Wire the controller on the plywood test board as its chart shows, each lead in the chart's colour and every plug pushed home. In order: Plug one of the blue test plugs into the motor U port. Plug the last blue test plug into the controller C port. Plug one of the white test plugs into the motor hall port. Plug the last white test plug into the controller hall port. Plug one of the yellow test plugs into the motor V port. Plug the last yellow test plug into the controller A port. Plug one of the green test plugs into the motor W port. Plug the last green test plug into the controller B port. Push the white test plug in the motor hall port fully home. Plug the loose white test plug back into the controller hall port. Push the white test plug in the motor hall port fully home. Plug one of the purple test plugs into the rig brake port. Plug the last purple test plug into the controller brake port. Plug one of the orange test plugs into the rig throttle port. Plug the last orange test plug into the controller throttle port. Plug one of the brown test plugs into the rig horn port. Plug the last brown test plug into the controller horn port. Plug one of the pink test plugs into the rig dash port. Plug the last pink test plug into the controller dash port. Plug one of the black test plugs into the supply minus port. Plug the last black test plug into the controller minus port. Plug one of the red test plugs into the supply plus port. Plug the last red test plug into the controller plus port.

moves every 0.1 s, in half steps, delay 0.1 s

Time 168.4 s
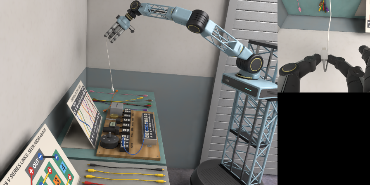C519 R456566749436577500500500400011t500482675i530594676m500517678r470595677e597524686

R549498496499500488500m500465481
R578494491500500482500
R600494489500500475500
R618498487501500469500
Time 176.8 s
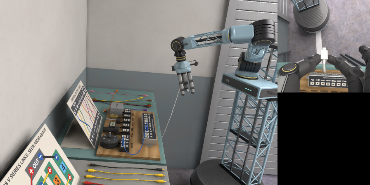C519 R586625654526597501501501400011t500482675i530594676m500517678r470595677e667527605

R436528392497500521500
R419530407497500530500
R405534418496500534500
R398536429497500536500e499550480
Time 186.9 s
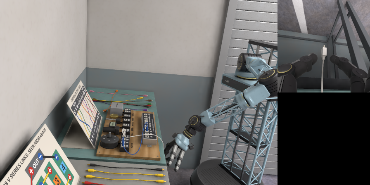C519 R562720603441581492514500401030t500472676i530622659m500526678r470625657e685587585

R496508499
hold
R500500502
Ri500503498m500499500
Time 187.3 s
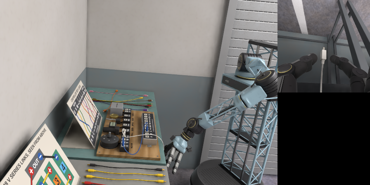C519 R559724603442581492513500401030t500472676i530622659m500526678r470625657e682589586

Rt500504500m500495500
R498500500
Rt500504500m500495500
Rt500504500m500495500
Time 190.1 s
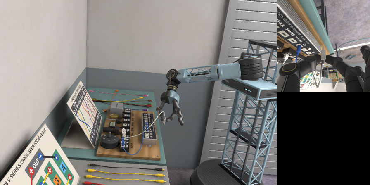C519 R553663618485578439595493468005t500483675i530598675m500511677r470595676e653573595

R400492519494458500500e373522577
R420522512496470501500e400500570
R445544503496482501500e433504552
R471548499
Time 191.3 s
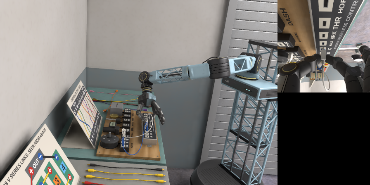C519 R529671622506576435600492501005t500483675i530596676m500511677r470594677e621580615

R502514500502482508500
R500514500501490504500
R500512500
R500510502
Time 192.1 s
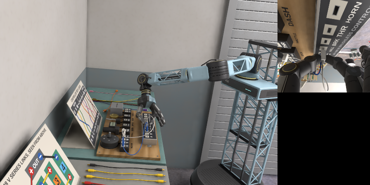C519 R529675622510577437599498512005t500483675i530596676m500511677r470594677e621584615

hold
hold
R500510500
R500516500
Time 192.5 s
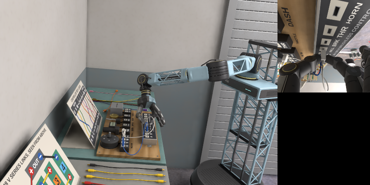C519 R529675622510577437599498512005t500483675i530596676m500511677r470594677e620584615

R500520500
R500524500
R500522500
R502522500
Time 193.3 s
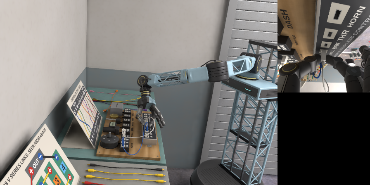C519 R529677622510576436599498513005t500483675i530596676m500511677r470594677e620586616

R500496500
R500494500
R500494500
R500494500
hold
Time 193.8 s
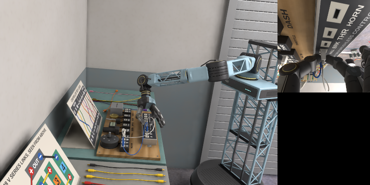C519 R529677622510577437599497512005t500483675i530596676m500511677r470594677e620585616

hold
R500502500e503508495
R500508500
R500514502
R500518502
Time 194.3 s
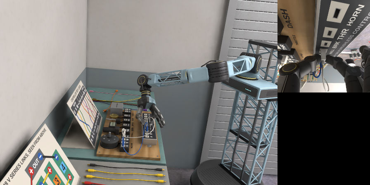C519 R529677622510577437599498512005t500483675i530596676m500511677r470594677e620586615

R500518500
hold
hold
R502512500t500511496m500482493
R502506500t500499500m500499500
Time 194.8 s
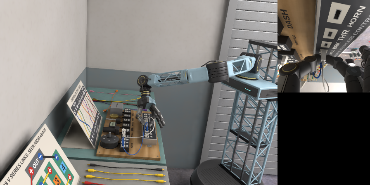C519 R529677622510577436599498513005t500483675i530596676m500512677r470594677e620586616

R500504500m500501500
R500504500
R500502500t500499500
R500498502m500500499
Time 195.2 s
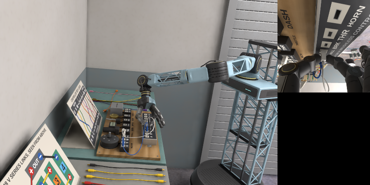C519 R529677622510577437599498512009t500481675i530596676m500514678r470594677e620586616

R501494506t500496500m500503500
R499490511t500496499m500504499
R497476519m500503500
R496462532t500498500i500512493m500504500r500513493
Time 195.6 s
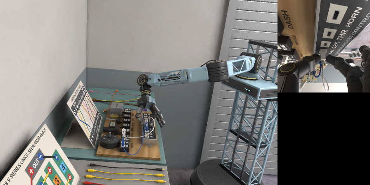C519 R529676623510577437599498512014t500479675i530596676m500516677r470594677e620585616

R498446552502502500500t500499501i500517490m500504501r500517491
R501434570504504499500i500517490r500521487e492468510
R509428586507508496500t500500501i500516489r500516489e492470510
R517430601511514495500i500513490r500513490
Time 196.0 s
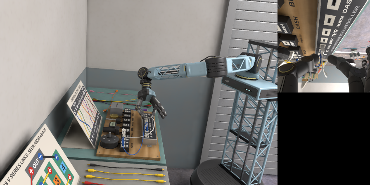C519 R529665633508578438599498510020t500476675i530610668m500520677r470610668e618579618

R515440612515518494500i500510492r500509493
R509454619517520492500i500506495r500506495
R498476626518522491500e467448543
R490496626520522491500e462436555
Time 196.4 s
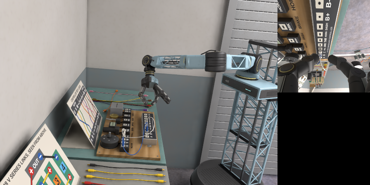C519 R532652657504583445600493497021t500477676i530624658m500521678r470623658e616572621

R489502614518520491500e466468546
R490504593517518494500e473500531
R492506568515514494500
R496504549511510495500
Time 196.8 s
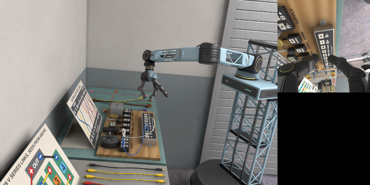C519 R530652681501589455598489481021t500477676i530624657m500521678r470624657e608565631

R497502528
hold
hold
hold
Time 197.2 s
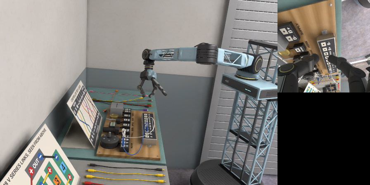C519 R529653688501591459596488476021t500477676i530624657m500521678r470624657e606566633

hold
hold
R500502500
R499504504502502500500
R498506515503504497500
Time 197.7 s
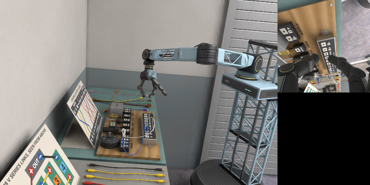C519 R529653688501591459596488476021t500477676i530624657m500521678r470624657e606566633

R494510526505506497500
R491518537505508495500e483500523
R489522546506510492500e477496532
R485524557510512491500e474504535
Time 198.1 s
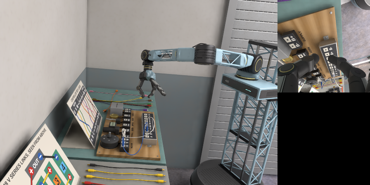C519 R528656694502593462595486471021t500477676i530624657m500521678r470624657e604567636

R485528565512514491500e474504537
R483532572514516490500e472502544
R483532582517516492500e469506549
R483532589517518492500e468508553
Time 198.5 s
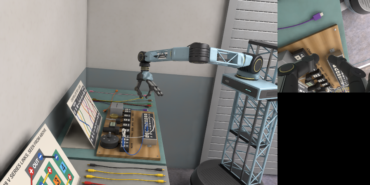C519 R525662709506595470590482459021t500477676i530624657m500521678r470624657e598567645

R484532593517520492500e467510558
R485532598518520491500e469508559
R486532600519518493500e470506563
R486530600519518493500e473506564
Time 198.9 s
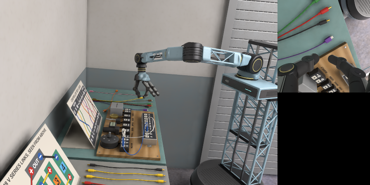C519 R521669730509598481582482445021t500477676i530624657m500521678r470624657e591569658

R486530602519518495500e475506564
R488528602518518498500e477508564
R489524597518518498500e480508561
R490520593516516498500e484504560
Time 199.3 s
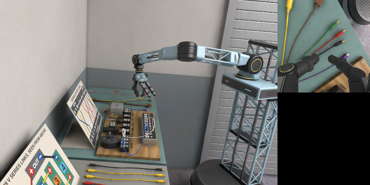C519 R519676752511599492573486433021t500477676i530624657m500521678r470625657e585571673

R491518587516514500500e483506558
R492516582515514501500e488506552
R494512574513512501500e491502548
R496510565511510501500e495500538
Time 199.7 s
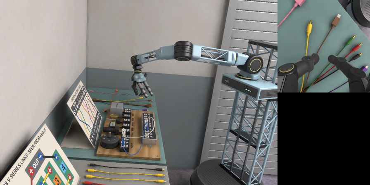C519 R517680771512599501565493424021t500477676i530624657m500521678r470625657e581572686

R495508553511508501500e496500532
R496506542509508502500
R496504532507506502500
R499502523
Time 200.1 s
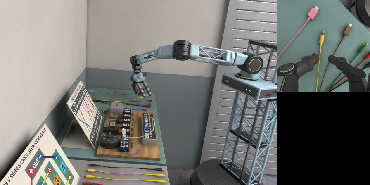C519 R516681782512599507560499420021t500477676i530624657m500521678r470625657e580573694

hold
R500500502
hold
hold
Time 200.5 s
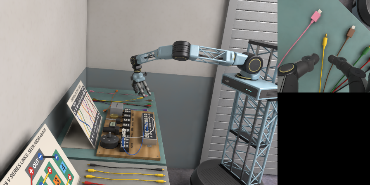C519 R516682784511599508559500420021t500477676i530624657m500521678r470625657e580574696

hold
hold
R502500500
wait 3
R500508500500504500500t500503500m500497500
R500518500500510500500t500504500m500496500
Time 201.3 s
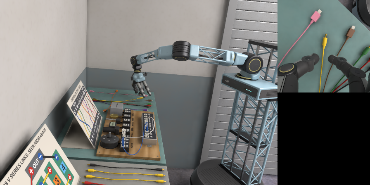C519 R516682784511599508559500420021t500477676i530624657m500521678r470625657e580574695

R498530500500516500500t500504500
R496536501500516500500t500504500m500496500
R498534500500510500500t500504500m500496500
R500526502t500504500m500496500
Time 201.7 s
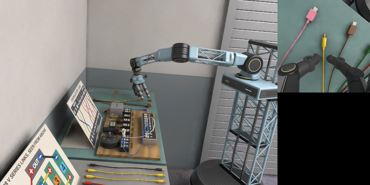C519 R515687784512599507551500414013t500481676i530624657m500517678r470625657e579578697

R500512500t500502499m500497499
R500504500500500502500t500508497i500496503m500488495r500495504
Rt500502500i500500499m500499500r500501500
Rt500503499i500499501m500496499r500499501
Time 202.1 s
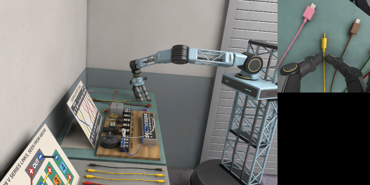C519 R515691784512599507550500413003t500485675i530623658m500511676r470624658e579581698

Rt500497502i500503498m500505503r500503498
R502502500t500500501i500501499m500499500r500501499
R502504500t500504499i500495504m500493498r500495504
R500504500t500499500i500500499m500500501r500500499
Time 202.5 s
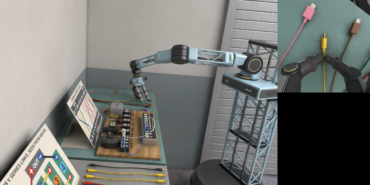C519 R515691784512599507550500413002t500485675i530624657m500511677r470624657e579581698

R500504500t500499501i500502498m500504502
R500504500
R500504500r500502499
R500500500m500501500r500500501
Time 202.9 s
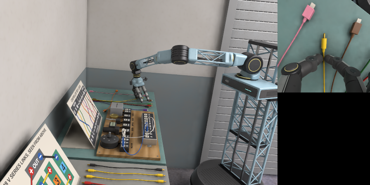C519 R515692784512599507550500413002t500486676i530624657m500511678r470624657e579581698

Rr500500501
hold
Rt500499500
hold
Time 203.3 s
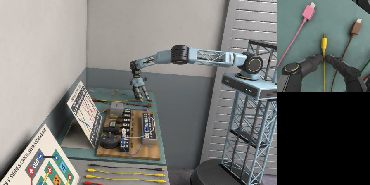C519 R515692784512599507550500413003t500486676i530624657m500512678r470625657e579581698

hold
R530500519500502498500
R559502537500508498500
R580502530500524500500
R585500512500540500500t500498501
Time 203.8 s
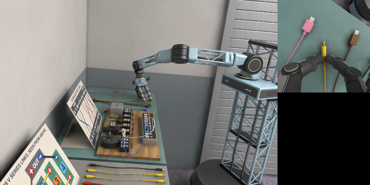C519 R524692789513599506546500411003t500486675i530624657m500512678r470624657e579580698

R589500501500548498500
R591500502500548498500
R596500503500542498500
R606502503500536498500
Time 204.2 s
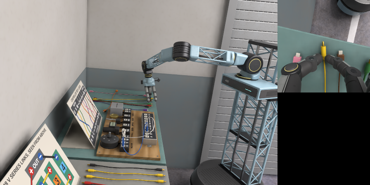C519 R543692789513599502513500401004t500485676i530624657m500512678r470624657e580575694

R618508502500522498500
R624514500
R607512500t500500501
R577502502t500501500
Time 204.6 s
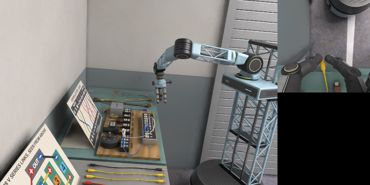C519 R568694789513599500500500400005t500484676i530624657m500512678r470624657e581569690

R540498502
hold
hold
R500500500
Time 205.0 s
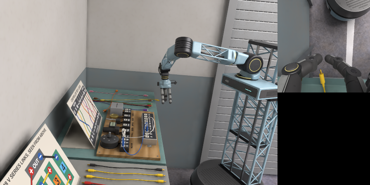C519 R575694789514599500500500400004t500485676i530624657m500512678r470624657e581567690

R500496500
R500482500
R496466499
R473466499
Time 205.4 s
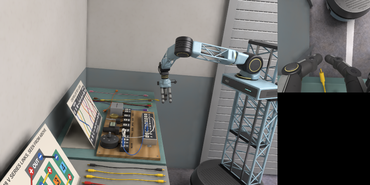C519 R575692789514599500500500400004t500485676i530624657m500512678r470624657e581566690

R446474499
R432484500
R430490501
R432492500
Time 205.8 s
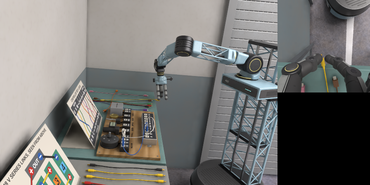C519 R564686789515599500500500400004t500485676i530624657m500512678r470624657e582565689

R432492498
R444494499e496518507
R461496499
R479498499
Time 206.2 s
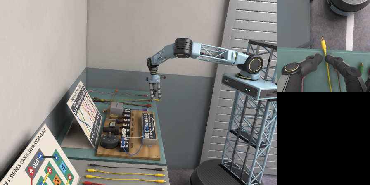C519 R551685789515599500500500400004t500485676i530624657m500512678r470624657e581568691

hold
hold
hold
hold
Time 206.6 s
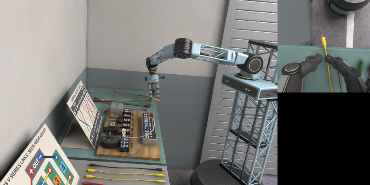C519 R549685789514599500500500400004t500485676i530624657m500512678r470624657e581569691

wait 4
R500502498500492500500
R501506496500486500500
R502508493500482500500
R502510493500478500500
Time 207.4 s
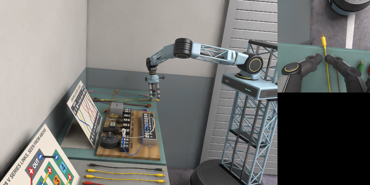C519 R549685789514599500505500400004t500485676i530624657m500512678r470624657e581569691

R502512491500476500500
R502516491500476500500
R501522496500484502500
R501526498
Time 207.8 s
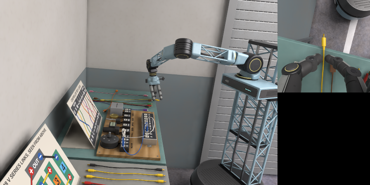C519 R550688787514599503523499403004t500485676i530624657m500512678r470624657e581569689

R500520500
R500510500
hold
hold
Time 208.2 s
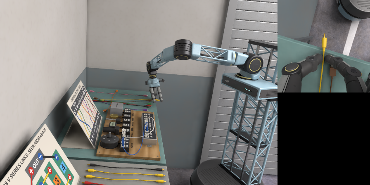C519 R550692787513599503525500403003t500486676i530624657m500512678r470624657e581571689

R525504510500504498500
R548502517500510498500
R543502514500526500500t500499500
R527504508500536500500t500498500
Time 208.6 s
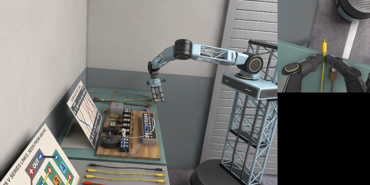C519 R553692788514599503523500403003t500487676i530624657m500512678r470624657e581570690

R548510502500530498500
R581514503500516498500t500499500
R587510501500506500500
R568502502
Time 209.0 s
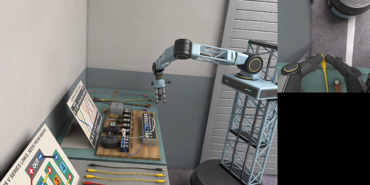C519 R566694790514599500502500400004t500485676i530624657m500512678r470624657e581570691

R539500501
hold
hold
hold
